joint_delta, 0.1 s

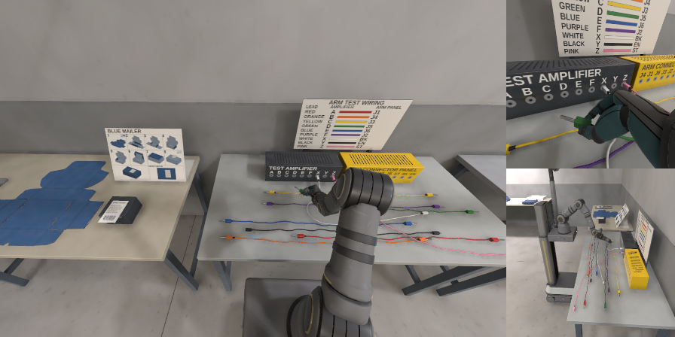R joints 17 44 -1 113 -30 -33 71, 571 -76 70, 44 51 -74, 76 -65 0, 2, tips 13 29 104, 14 50 105, 5 38 53. Torso joints 585. Base. Camera 22 160 761, 71 2 -70, 3 -100 0

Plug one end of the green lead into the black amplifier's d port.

R337493416508819533415498t503520492i503481492m500500500 B500500500
